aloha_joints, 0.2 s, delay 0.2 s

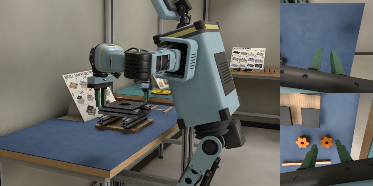R joints 103 63 -111 72 -84 65 -3, 497 -525 46, 0 0 -100, 19 -98 0, 46. L joints 114 94 -92 134 92 -92 26, 301 414 212, 0 0 -100, 23 97 0, 22. Torso joints 468. Base. Camera -474 1698 525, 41 -89 -17, -91 -42 1
[1.986, 1.645, -1.614, 2.332, 1.602, -1.613, 0.453, 0.20, 1.798, 1.098, -1.929, 1.256, -1.471, 1.135, -0.050, 0.42, 0.468, 0.000, 0.000, 0.000]

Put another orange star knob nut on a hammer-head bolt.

[1.986, 1.645, -1.614, 2.332, 1.602, -1.613, 0.453, 0.20, 1.733, 1.055, -1.927, 1.191, -1.459, 1.084, -0.079, 0.42, 0.468, 0.000, 0.000, 0.000]
